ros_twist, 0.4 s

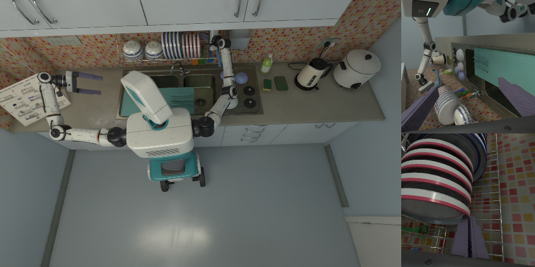R 767 -299 381, 80 49 -33, 42 -7 91, 3. L 401 362 398, 8 -86 -50, -4 50 -86, 128. Base. Camera -391 -174 1350, 39 -3 -92, -12 -99 -2

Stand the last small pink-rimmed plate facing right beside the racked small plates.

right_twist: {linear: {x: 0.000, y: 0.006, z: 0.000}, angular: {x: -0.01, y: 0.01, z: 0.00}}
right_gripper: {position: 0.000}
left_twist: {linear: {x: 0.000, y: 0.000, z: 0.000}, angular: {x: 0.00, y: 0.00, z: 0.00}}
left_gripper: {position: 0.128}
cmd_vel: {linear: {x: 0.000, y: 0.000}, angular: {z: 0.000}}
